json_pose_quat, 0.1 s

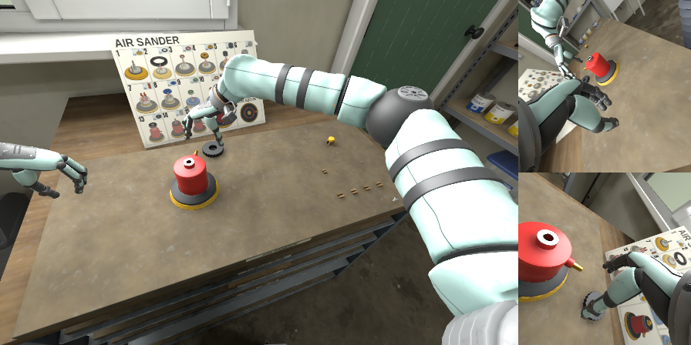R 649 -82 109, -1 0 -100, 60 80 -1, 79, tips 12 -6 105, 20 85 106, 5 86 105. L 549 199 121, 0 0 -100, -17 99 0, 24, tips 13 -21 105, 20 -58 105, 6 -57 105. Base. Head -21 36. Camera 195 -31 478, 60 -29 -74, -35 -93 8
{"right": {"position": [0.649, -0.082, 0.109], "rotation": [0.006, -0.314, -0.949, 0.001], "gripper": 0.079, "thumb": [0.012, -0.006, 0.105], "index": [0.020, 0.085, 0.106], "middle": [0.005, 0.086, 0.105]}, "left": {"position": [0.549, 0.199, 0.121], "rotation": [0.002, 0.087, -0.996, 0.000], "gripper": 0.024, "thumb": [0.013, -0.021, 0.105], "index": [0.020, -0.058, 0.105], "middle": [0.006, -0.057, 0.105]}, "base": [0.000, 0.000, 0.000], "head": [-0.369, 0.621]}

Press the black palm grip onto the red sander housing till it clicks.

{"right": {"position": [0.683, -0.102, 0.084], "rotation": [0.002, -0.363, -0.932, 0.001], "gripper": 0.080, "thumb": [0.012, -0.007, 0.105], "index": [0.020, 0.086, 0.106]}, "left": {"position": [0.549, 0.200, 0.120], "gripper": 0.023, "thumb": [0.013, -0.021, 0.104], "index": [0.020, -0.057, 0.105]}}
